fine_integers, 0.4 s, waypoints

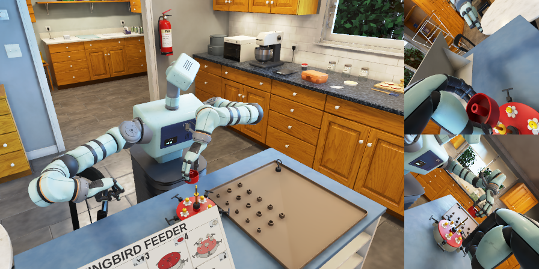R 483 -407 200, -1 42 -91, -1 91 42, 0, tips 18 37 68, 14 40 105, 5 37 63. L 502 -153 202, 0 0 -100, -50 86 0, 47, tips 14 -9 104, 20 -68 105, 6 -68 105. Base. Camera 1183 -556 752, -75 49 -45, 55 83 -1
48335,-40703,19969,136,-30613,-6793,0,1756,3721,6757,1438,4036,10467,490,3655,6287,50181,-15260,20159,8164,-30328,18,4666,1377,-877,10423,2035,-6844,10510,566,-6761,10534,0,0,0

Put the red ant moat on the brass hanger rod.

48242,-40807,19973,124,-30626,-6800,0,1816,3720,6724,1387,4023,10432,491,3657,6279,50088,-15358,20186,8169,-30337,-4,3206,1439,-1758,10347,1919,-6356,10526,561,-6305,10453,116,-104,188
